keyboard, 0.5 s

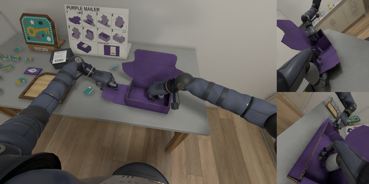R 88 587 380, 4 98 17, -97 0 26, 0, tips 12 41 121, 23 43 122, 6 51 124, -10 42 60, -21 40 54. L -155 589 436, 28 96 -7, -93 29 22, 29, tips 16 -16 107, 16 -77 107, 6 -44 74, -10 -40 66, -22 -39 60. Base. Camera 602, 0 81 59, 100 0 0

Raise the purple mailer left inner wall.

L> d26 r11 s5 k4 q2 l19 x1
